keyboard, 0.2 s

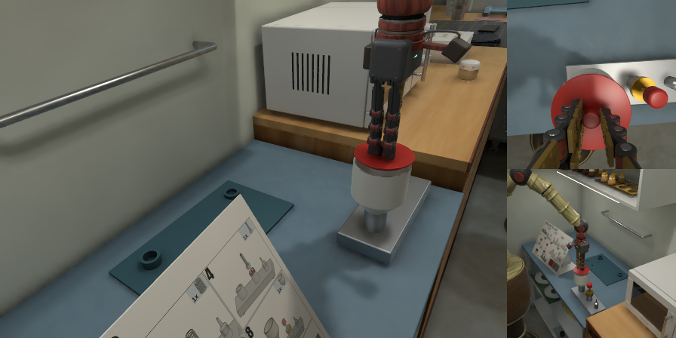R 207 296 535, 0 100 0, 62 0 78, 20. Base. Camera 524, -4 53 85, 100 8 0

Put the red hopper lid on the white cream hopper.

> f4 x3
